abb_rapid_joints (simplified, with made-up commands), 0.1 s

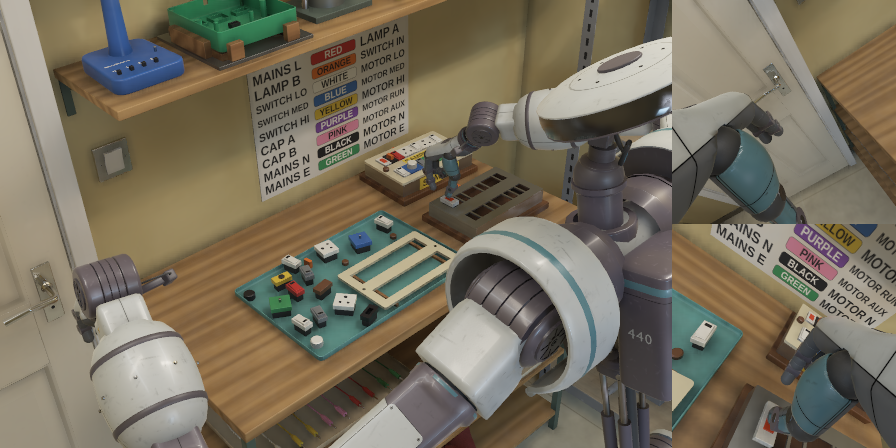R joints 81 63 -84 89 59 -45 37, 768 -436 98, 0 1 -100, 100 1 0, 19, tips 22 31 153, 22 86 155, 9 54 93. L joints 20 61 16 109 61 -85 9, 587 576 289, 0 0 -100, -100 0 0, 119, tips 21 14 152, 30 -130 154, 6 -130 154. Torso joints 547. Base. Camera -496 923 1249, 65 -51 -56, -65 -76 -5
T_ROB_R: MoveAbsJ [80.7,63.1,-84.0,89.2,59.0,-45.1,37.3], v10, fine, tool0;
T_ROB_R: g_MoveTo 19.0;
T_ROB_R: Set_thumb [21.9,31.1,152.7];
T_ROB_R: Set_index [22.3,86.4,155.1];
T_ROB_R: Set_middle [8.8,54.5,92.6];
T_ROB_L: MoveAbsJ [20.2,60.9,16.3,109.1,61.0,-84.7,9.1], v10, fine, tool0;
T_ROB_L: g_MoveTo 119.0;
T_ROB_L: Set_thumb [21.4,13.5,151.9];
T_ROB_L: Set_index [29.9,-129.6,153.6];
T_ROB_L: Set_middle [5.8,-130.1,154.5];
Set_torso [547.1];
Set_base [0.0,0.0,0.0];

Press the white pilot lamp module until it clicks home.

T_ROB_R: MoveAbsJ [79.6,62.7,-84.1,88.5,57.9,-43.8,37.8], v150, fine, tool0;
T_ROB_R: g_MoveTo 19.1;
T_ROB_R: Set_thumb [21.7,30.5,153.0];
T_ROB_R: Set_index [22.3,86.1,155.1];
T_ROB_R: Set_middle [8.8,54.6,92.8];
T_ROB_L: MoveAbsJ [20.9,61.1,15.7,109.1,60.9,-84.8,9.4], v50, fine, tool0;
Set_torso [545.9];
Set_base [0.0,0.1,0.0];
